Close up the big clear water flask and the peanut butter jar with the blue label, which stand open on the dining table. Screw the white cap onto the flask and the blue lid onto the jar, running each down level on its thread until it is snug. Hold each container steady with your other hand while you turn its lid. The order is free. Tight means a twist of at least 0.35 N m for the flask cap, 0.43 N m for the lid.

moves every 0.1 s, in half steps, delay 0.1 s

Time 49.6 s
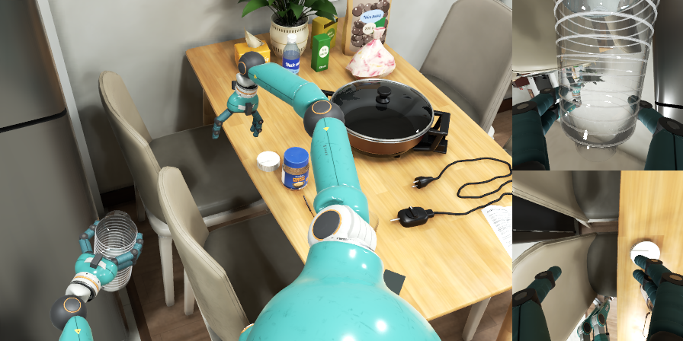C543 R490769571487599504594511533106t500438645i512561647m488560647e539705506 L419755468524508597407474526084t500553645i512451647m488452647e436760343

R592574523508530479500
R576558514507520488500
R557542509504510495500
R532522506
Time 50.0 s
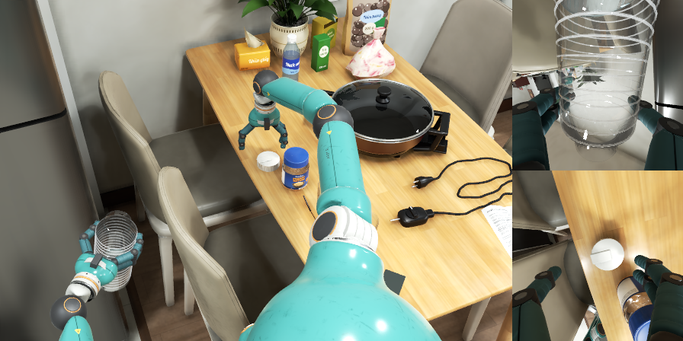C543 R507783575498599510598500517106t500438645i512561647m488560647e545707506 L419755468524508597407475526084t500553645i512451647m488452647e436760343

R514510503
hold
hold
hold
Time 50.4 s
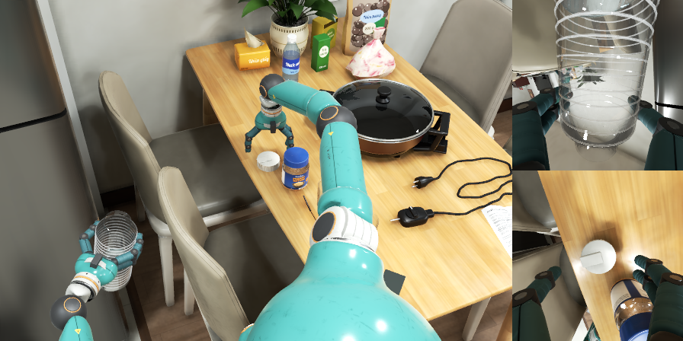C543 R509784576498599510599500517106t500438645i512561647m488560647e546707506 L419755468524508597407475526084t500553645i512451647m488452647e436760343

hold
hold
hold
hold
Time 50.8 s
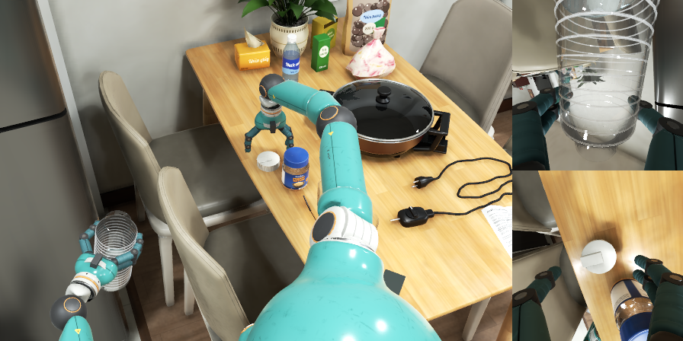C543 R509784576498599510598500517106t500438645i512561647m488560647e546707506 L419755468524508597407475526084t500553645i512451647m488452647e436760343

L501496498
hold
hold
L500498500
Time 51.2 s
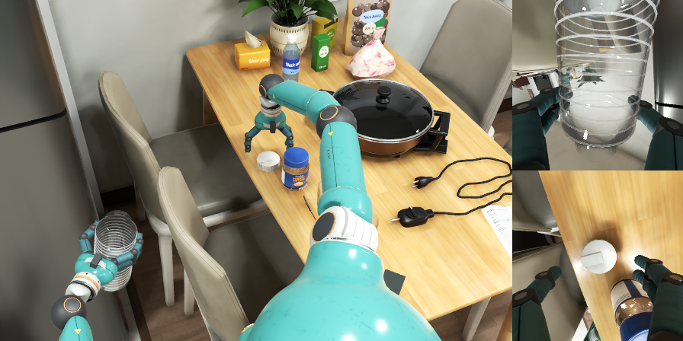C543 R509784576498599510598500517106t500438645i512561647m488560647e546707506 L419754468524508597407475526084t500553645i512451647m488452647e436760343

hold
R500502500t500505500i500496500m500496500
R502516501501500498500i500495500m500495500
R503532503t500505500i500495500m500495500
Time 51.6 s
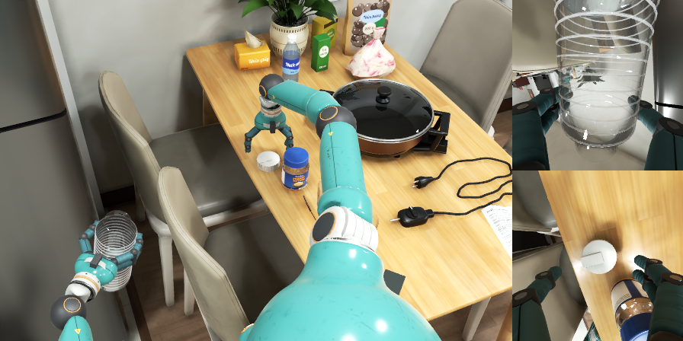C543 R509785576498599510598500517100t500441645i512558647m488558647e545708506 L419754468524508597407475526084t500553645i512451647m488452647e436760343

R502540505t500503500i500495500m500495500
R502542505i500495500m500495500
R503538503t500502500i500495500m500495500
R501534503t500503500i500495500m500495500
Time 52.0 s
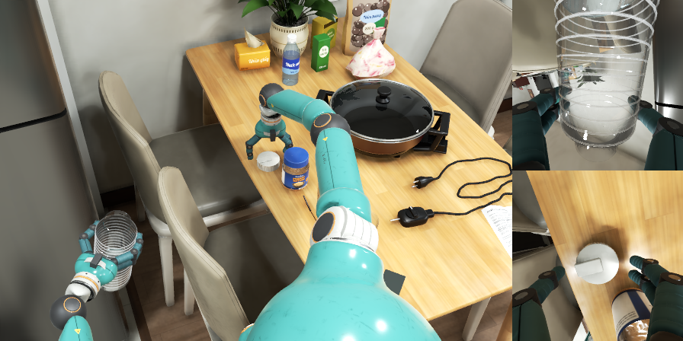C543 R510794577499599510598500517091t500444645i512552647m488552646e542714506 L419754468524508597407475526084t500553645i512451647m488452647e435760343

R501528503t500504500i500495500m500495500
R501520503t500504500i500495500m500495500
R502510501t500504500i500495500m500495500
Rt500504500i500495500m500495500
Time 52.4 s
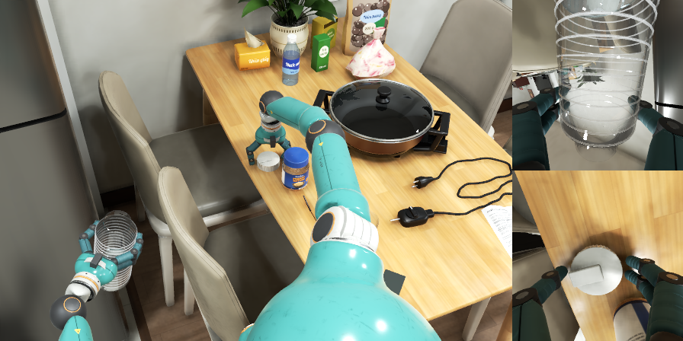C543 R510799577499599510598500517081t500448645i512547647m488547646e540718506 L419754468524508597407475526084t500553645i512451647m488452647e435760343

R500500500t500504500i500495500m500495500
Rt500504500i500495500m500495500
Rt500504500i500495500m500495500
Rt500504500i500495500m500495500
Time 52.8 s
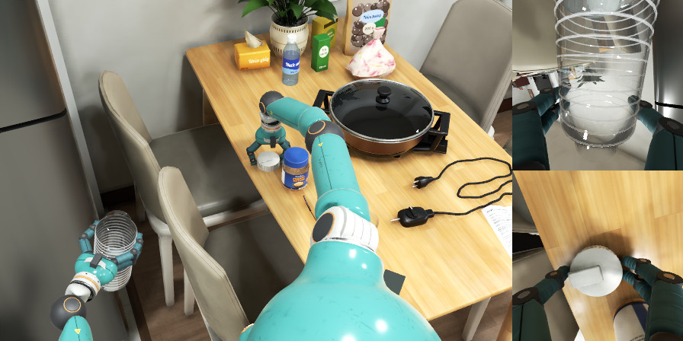C543 R510799577499599510598499517073t500452645i512542647m488542646e540718506 L419754468524508597407475526084t500553645i512451647m488452647e435760343

Rt500504500i500495500m500495500
Rt500505500i500495500m500495500
Rt500505500i500495500m500495500
Rt500501500i500499500m500499500
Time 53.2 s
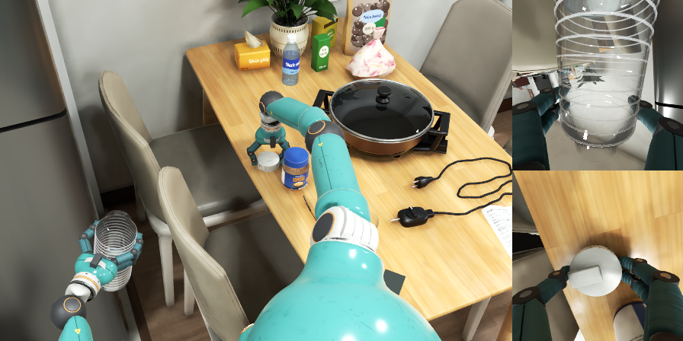C543 R510799577499599510598499517065t500456645i512537647m488538647e540718506 L419754468524508597407475526084t500553645i512451647m488452647e436760343

Rt500511499i500493499m500493499
Rt500521497i500485497m500485497
Rt500529494i500479495m500479495
Rm500479496
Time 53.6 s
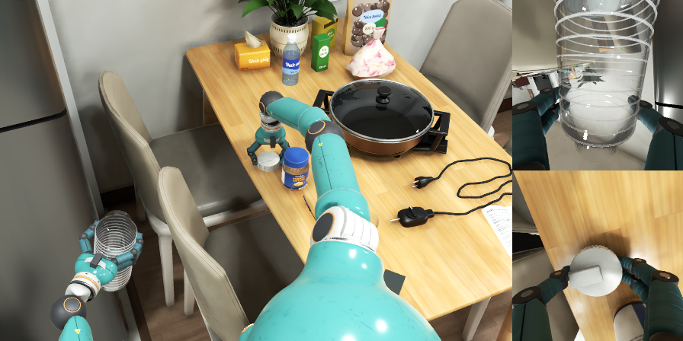C543 R510799577499599510598499517061t500458645i512536646m488537646e540718506 L419754468524508597407475526084t500553645i512451647m488452647e436760343

R501496498t500528494i500478496m500477496
R501484498t500528494
R501464496
R497432490500498500500
